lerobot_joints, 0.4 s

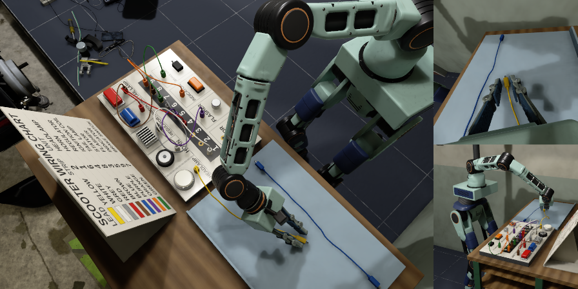R joints 17 72 41 83 3 57 60, 468 260 40, -42 62 -66, 82 57 0, 24. Torso joints 403. Base. Camera 729 269 945, -21 -35 -91, -87 50 1
{"j1.pos": 17.4, "j2.pos": 71.8, "j3.pos": 41.5, "j4.pos": 82.8, "j5.pos": 3.5, "j6.pos": 57.4, "j7.pos": 60.4, "grip.pos": 17, "t1.pos": 402.9, "forward.pos": 0.0, "left.pos": 0.0, "turn_left.pos": 0.0}

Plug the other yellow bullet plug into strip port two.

{"j1.pos": 16.7, "j2.pos": 72.9, "j3.pos": 41.0, "j4.pos": 82.2, "j5.pos": 3.3, "j6.pos": 56.9, "j7.pos": 60.0, "grip.pos": 18, "t1.pos": 402.9, "forward.pos": 0.0, "left.pos": -0.1, "turn_left.pos": 0.0}
